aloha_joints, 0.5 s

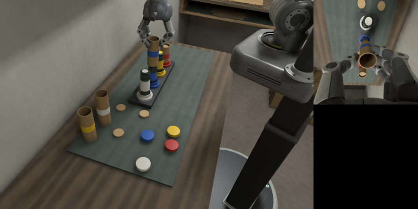R joints -33 19 -10 120 -6 44 -18, 487 186 264, 5 2 -100, 90 43 5, 43, tips 0 -30 175, 30 22 176, 0 37 179, -30 21 176. Torso joints 912. Base. Camera -108 875 720, 47 -58 -67, -75 -67 5
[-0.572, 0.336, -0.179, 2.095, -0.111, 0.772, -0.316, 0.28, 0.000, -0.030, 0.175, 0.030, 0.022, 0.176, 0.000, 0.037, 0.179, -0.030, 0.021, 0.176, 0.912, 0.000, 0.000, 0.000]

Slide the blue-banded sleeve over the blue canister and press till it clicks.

[-0.579, 0.472, -0.188, 2.057, -0.053, 0.716, -0.331, 0.19, 0.000, -0.014, 0.170, 0.030, 0.019, 0.175, 0.000, 0.015, 0.174, -0.030, 0.020, 0.175, 0.912, 0.000, 0.000, 0.000]
